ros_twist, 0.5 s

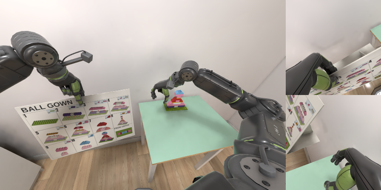R 447 -280 1012, -1 -1 -100, 91 42 -1, 54, tips 15 13 124, 24 81 125, 6 81 125, -10 41 66, -21 39 60. L 489 94 1093, -24 -1 -97, -97 -1 24, 0, tips 14 -39 124, 23 -51 126, 5 -53 125, -10 -43 56, -22 -41 51. Base. Head -23 38. Camera 105 -29 1366, 72 -31 -62, -39 -92 0

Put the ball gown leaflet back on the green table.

right_twist: {linear: {x: -0.003, y: -0.006, z: 0.000}, angular: {x: 0.00, y: 0.00, z: 0.00}}
right_gripper: {position: 0.054}
right_thumb: {thumb_x: 0.000, thumb_y: 0.000, thumb_z: 0.000}
right_index: {index_x: 0.000, index_y: 0.000, index_z: 0.000}
right_middle: {middle_x: 0.000, middle_y: 0.000, middle_z: 0.000}
right_ring: {ring_x: 0.000, ring_y: 0.000, ring_z: 0.000}
right_little: {little_x: 0.000, little_y: 0.000, little_z: 0.000}
left_twist: {linear: {x: -0.003, y: -0.006, z: 0.002}, angular: {x: 0.00, y: 0.00, z: 0.00}}
left_gripper: {position: 0.000}
left_thumb: {thumb_x: 0.000, thumb_y: 0.000, thumb_z: 0.000}
left_index: {index_x: 0.000, index_y: 0.000, index_z: 0.000}
left_middle: {middle_x: 0.000, middle_y: 0.000, middle_z: 0.000}
left_ring: {ring_x: 0.000, ring_y: 0.000, ring_z: 0.000}
left_little: {little_x: 0.000, little_y: 0.000, little_z: 0.000}
cmd_vel: {linear: {x: -0.089, y: -0.186}, angular: {z: -0.088}}
head: {pan: 0.00, tilt: 0.00}
